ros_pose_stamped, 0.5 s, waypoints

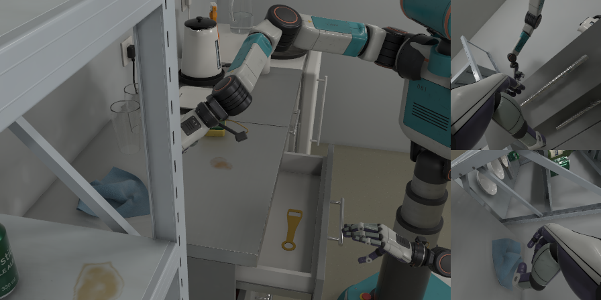R 769 -209 1001, 27 -53 -80, 94 33 10, 18, tips 17 22 105, 17 73 105, 6 36 86, -9 31 78, -18 32 70. L 368 62 748, 62 -62 -47, -33 33 -88, 93, tips 15 10 122, 21 -103 119, 4 -105 123, -13 -106 119, -28 -102 98. Camera 1182 701 1635, -46 -72 -52, -85 53 1
right_pose: {position: {x: 0.7686, y: -0.2088, z: 1.0007}, orientation: {x: 0.562, y: 0.766, z: -0.141, w: 0.281}}
right_gripper: {position: 0.0176}
right_thumb: {thumb_x: 0.0174, thumb_y: 0.0221, thumb_z: 0.1046}
right_index: {index_x: 0.0170, index_y: 0.0733, index_z: 0.1052}
right_middle: {middle_x: 0.0058, middle_y: 0.0360, middle_z: 0.0863}
right_ring: {ring_x: -0.0085, ring_y: 0.0314, ring_z: 0.0783}
right_little: {little_x: -0.0178, little_y: 0.0320, little_z: 0.0699}
left_pose: {position: {x: 0.3680, y: 0.0623, z: 0.7476}, orientation: {x: -0.329, y: 0.793, z: -0.474, w: 0.196}}
left_gripper: {position: 0.0931}
left_thumb: {thumb_x: 0.0150, thumb_y: 0.0097, thumb_z: 0.1220}
left_index: {index_x: 0.0213, index_y: -0.1034, index_z: 0.1191}
left_middle: {middle_x: 0.0040, middle_y: -0.1049, middle_z: 0.1229}
left_ring: {ring_x: -0.0125, ring_y: -0.1056, ring_z: 0.1194}
left_little: {little_x: -0.0284, little_y: -0.1015, little_z: 0.0984}

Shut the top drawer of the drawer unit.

right_pose: {position: {x: 0.8078, y: -0.2294, z: 1.0054}, orientation: {x: 0.502, y: 0.794, z: -0.148, w: 0.309}}
right_gripper: {position: 0.0175}
right_thumb: {thumb_x: 0.0173, thumb_y: 0.0225, thumb_z: 0.1046}
right_index: {index_x: 0.0168, index_y: 0.0730, index_z: 0.1051}
right_middle: {middle_x: 0.0058, middle_y: 0.0362, middle_z: 0.0865}
right_ring: {ring_x: -0.0085, ring_y: 0.0310, ring_z: 0.0768}
right_little: {little_x: -0.0175, little_y: 0.0322, little_z: 0.0706}
left_pose: {position: {x: 0.3680, y: 0.0623, z: 0.7477}, orientation: {x: -0.328, y: 0.793, z: -0.475, w: 0.196}}
